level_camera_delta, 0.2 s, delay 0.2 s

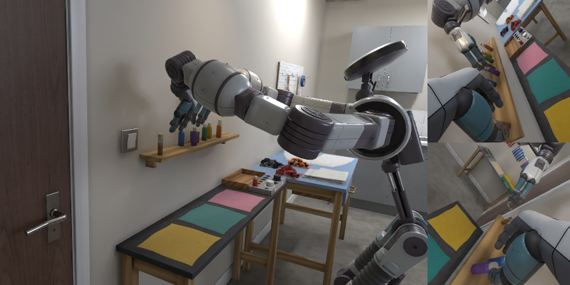R -51 191 1460, -31 94 12, -35 0 -94, 41, tips 22 27 153, 30 88 155, 6 88 154. L -126 181 1191, -35 93 11, -30 0 -95, 38, tips 21 -28 154, 30 -87 155, 6 -87 155. Base. Camera 1437, 1 19 98, 100 -6 0

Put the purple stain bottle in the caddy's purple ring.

R490503506500500501499t500500500i501500500m500500500 L500500499500500500499t500500500i500500500m500500500 B500500500
